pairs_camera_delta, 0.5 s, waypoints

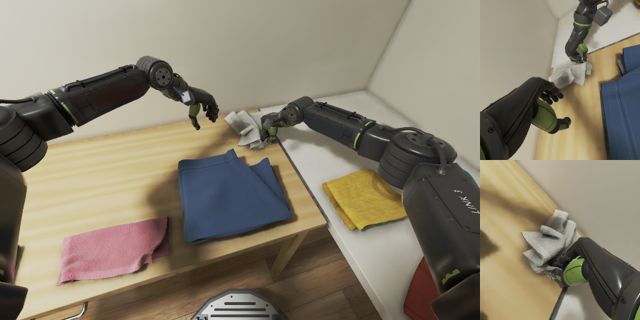R 106 -87 776, -3 63 77, -50 -68 54, 1, tips 16 34 125, 22 49 125, 5 50 126, -13 47 122, -28 49 109. L -114 -125 652, -1 63 77, -73 52 -44, 44, tips 15 -17 124, 21 -76 125, 4 -77 126, -12 -77 122, -28 -78 109. Base. Head 0 49. Camera 1345, 0 -66 -75

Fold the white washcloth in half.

R: position x=-1 y=+1 z=+1 rotation rx=-0.1 ry=-0.2 rz=-0.3 grip=-1 thumb thumb_x=+5 thumb_y=+40 thumb_z=-20 index index_x=-3 index_y=-20 index_z=-11 middle middle_x=+0 middle_y=-11 middle_z=-6 ring ring_x=+0 ring_y=+0 ring_z=+0 little little_x=+0 little_y=+0 little_z=+0 | L: position x=+0 y=+0 z=+0 grip=+1 thumb thumb_x=+0 thumb_y=+1 thumb_z=+0 index index_x=+0 index_y=+0 index_z=+0 middle middle_x=+0 middle_y=+0 middle_z=+0 ring ring_x=+0 ring_y=+0 ring_z=+0 little little_x=+0 little_y=+0 little_z=+0 | base forward=+0 left=+0 turn_left=+0.0 | head pan=-0.1 tilt=+0.0
